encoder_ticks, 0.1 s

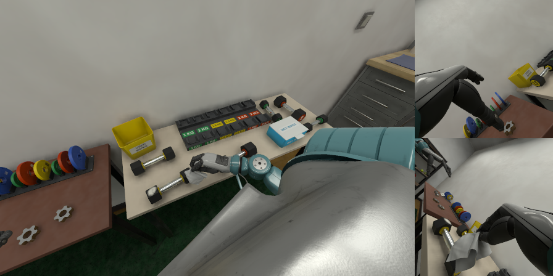R joints -33 16 13 126 96 -36 -78, 341 -210 133, 58 40 -70, 58 40 71, 0, tips 10 42 124, 21 49 125, 5 53 129. L joints -22 59 -3 119 -2 11 50, 422 261 186, 61 -43 -67, -55 38 -74, 96, tips 15 12 123, 21 -106 124, 4 -106 125. Torso joints 368. Base. Head -43 49. Camera 106 -53 621, 48 -45 -75, -68 -73 0
1677,2225,2194,3481,3140,1636,1159,0,10,42,124,21,49,125,5,53,129,1800,2718,2011,3400,2024,2174,2619,96,15,12,123,21,-106,124,4,-106,125,368,0,0,2048,1558,2603

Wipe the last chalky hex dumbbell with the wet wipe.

1720,2216,2087,3500,3003,1669,1244,0,19,73,108,18,26,113,5,35,118,1800,2718,2011,3399,2024,2174,2619,96,15,12,123,21,-106,124,4,-106,125,368,0,0,2048,1558,2603
